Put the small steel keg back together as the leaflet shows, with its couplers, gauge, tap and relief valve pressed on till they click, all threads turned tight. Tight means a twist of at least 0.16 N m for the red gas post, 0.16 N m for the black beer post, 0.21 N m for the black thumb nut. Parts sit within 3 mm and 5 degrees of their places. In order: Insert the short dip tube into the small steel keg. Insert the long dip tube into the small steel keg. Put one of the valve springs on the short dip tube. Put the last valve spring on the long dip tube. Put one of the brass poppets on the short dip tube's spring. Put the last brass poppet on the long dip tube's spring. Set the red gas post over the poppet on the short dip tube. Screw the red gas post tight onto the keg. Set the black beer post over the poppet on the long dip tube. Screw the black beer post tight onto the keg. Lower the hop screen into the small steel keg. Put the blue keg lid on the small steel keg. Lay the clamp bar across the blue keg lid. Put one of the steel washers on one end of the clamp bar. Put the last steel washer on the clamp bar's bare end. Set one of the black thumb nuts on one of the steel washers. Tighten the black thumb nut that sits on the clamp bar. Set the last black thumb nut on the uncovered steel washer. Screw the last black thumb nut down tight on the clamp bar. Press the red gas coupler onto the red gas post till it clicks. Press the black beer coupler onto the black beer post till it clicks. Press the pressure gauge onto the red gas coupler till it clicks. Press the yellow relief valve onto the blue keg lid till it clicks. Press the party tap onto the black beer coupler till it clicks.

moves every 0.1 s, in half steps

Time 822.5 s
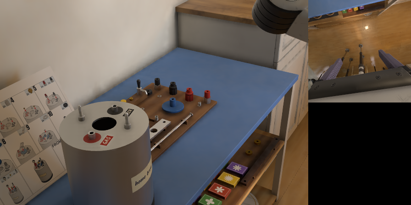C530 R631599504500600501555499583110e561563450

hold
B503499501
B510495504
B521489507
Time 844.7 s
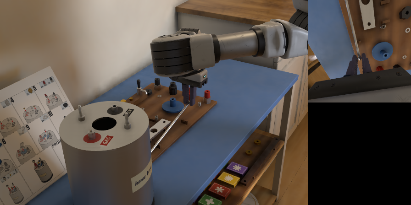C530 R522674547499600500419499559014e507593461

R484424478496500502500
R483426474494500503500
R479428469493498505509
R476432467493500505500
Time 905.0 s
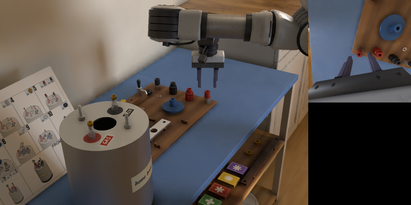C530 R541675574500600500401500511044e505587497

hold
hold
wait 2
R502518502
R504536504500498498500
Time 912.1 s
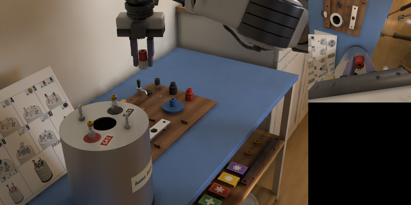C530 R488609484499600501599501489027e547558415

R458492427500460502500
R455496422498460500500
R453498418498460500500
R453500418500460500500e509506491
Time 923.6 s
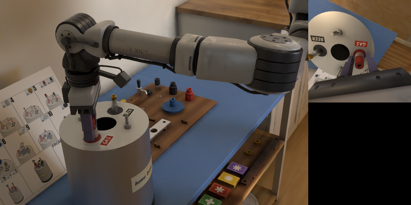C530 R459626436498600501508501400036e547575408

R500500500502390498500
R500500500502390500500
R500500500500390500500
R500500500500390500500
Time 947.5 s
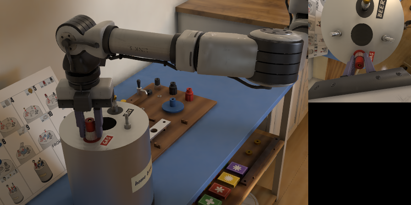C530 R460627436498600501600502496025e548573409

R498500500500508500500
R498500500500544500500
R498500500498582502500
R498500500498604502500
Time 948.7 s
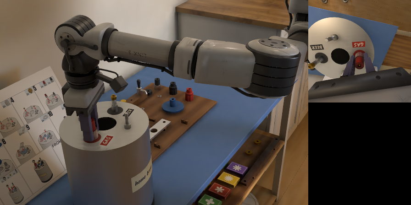C530 R460627436499600501470500405025e547578408

R498500500498608502500
R498500500498608502500
R498500500498608504500
R498500500498608504500
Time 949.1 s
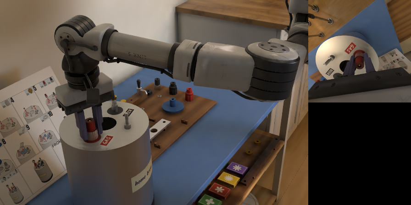C530 R460627436499600501412500452025e546579408

R498500500498608504500
R498500500498608504500
R498500500498604504500
R498500500498588504500
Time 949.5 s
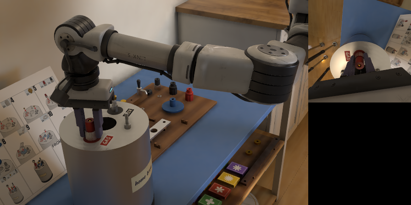C530 R460627436500600501404499526025e546580408

R498500500498570504500
R498500500498560504500
R498500500500558504500
R498500500500558504500
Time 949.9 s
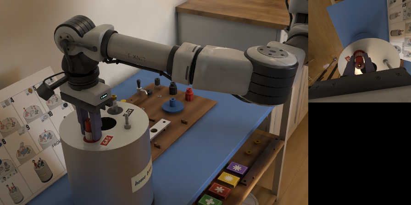C530 R460627436500600501426499567025e546581408

R498500500500558504500
R498500500500558504500
R498500500500558504500
R498500500500558504500
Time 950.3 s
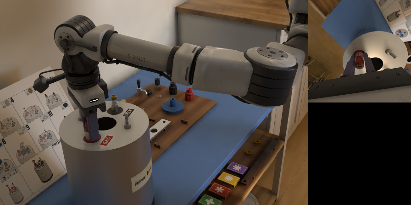C530 R460627436500600501459499591025e546581408

R498500500500556504500
R500500500500486500500
hold
hold
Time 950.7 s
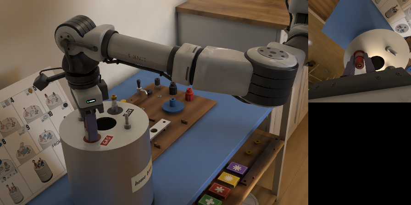C530 R460627436499600500463499593025e546581408

hold
hold
R500500500500498498518
hold
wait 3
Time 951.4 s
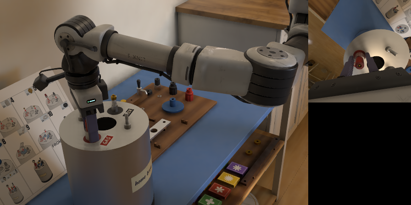C530 R460627436500600500463500593042e546581408

hold
R500494500
R500476500
R501454506
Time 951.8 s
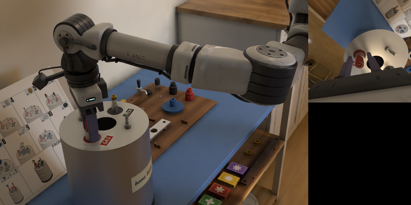C530 R460625436500600500463500593043e546580409

R504430521500498500500
R509426545500494500500e498434516
R515450576500490500500e498442516
R521480601500486500500
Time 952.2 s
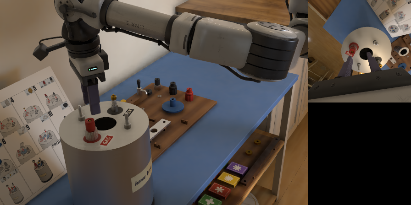C530 R462612444500600500459500591043e545570411

R521498613500486500500
R521500613500486500500
R521500613500486500500
R521500613500484500500
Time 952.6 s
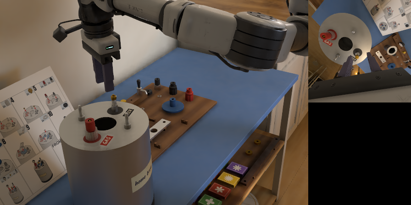C530 R466612468499600500450500586043e540567416

R521502613502484498500
R521506613502484498500
R521512611500484500500
R521518611500482500500e455504545
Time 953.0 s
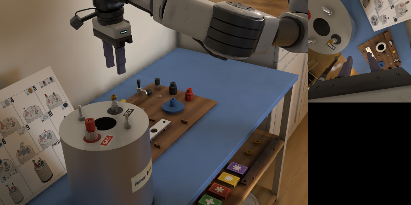C530 R471613491500600500440500580043e532565424

R522526609500480500500e452510551
R520532609500478500500
R520538607500476500500
R520544603502474500500
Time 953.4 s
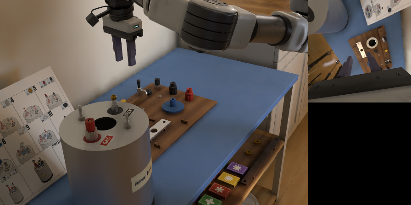C530 R476619514500600499428501569043e522566436

R520550603502474500500
R519550601500474500500
R519550601500472500500
R519550601500472500500
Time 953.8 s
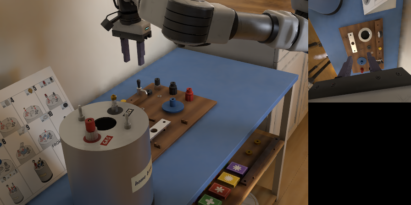C530 R480630535501600499416501554043e513569451

R519552601500474500500
R519552601502474500500
R521552601502474502500
R521550601500474502500
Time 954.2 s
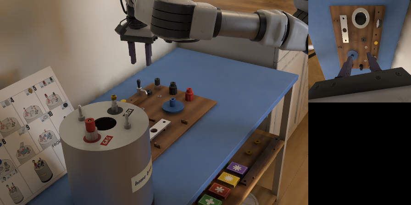C530 R485641556501600500407501537043e507573469

R520550603500474500500
R519550601502472500500
R519550601502472500500
R519550601502474502500
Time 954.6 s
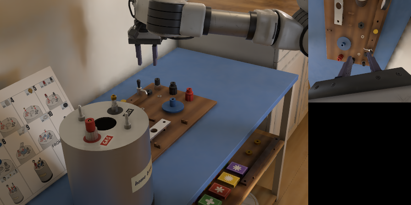C530 R489651577501600500402501518043e505579489

R521552601500474502500
R519552599500474500500
R518554593502476500500
R513554580502480500500
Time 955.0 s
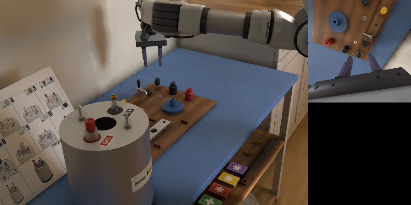C530 R493662597501600500400501500043e508587509

R510556553502486502500
R505552531500492502500
R501538512
R500524504
